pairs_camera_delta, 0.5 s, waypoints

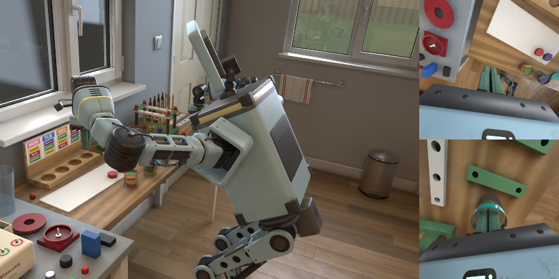R -73 -88 2238, -9 91 40, 98 2 18, 4. L -421 21 1292, -9 92 38, 22 -36 91, 3. Base. Camera 832, 9 -92 -39

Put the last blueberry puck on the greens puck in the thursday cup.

R: position x=+7 y=-52 z=-24 rotation rx=-0.1 ry=+0.1 rz=-0.1 grip=+3 | L: position x=+0 y=+0 z=+0 grip=+4 | base forward=+0 left=+0 turn_left=+0.0
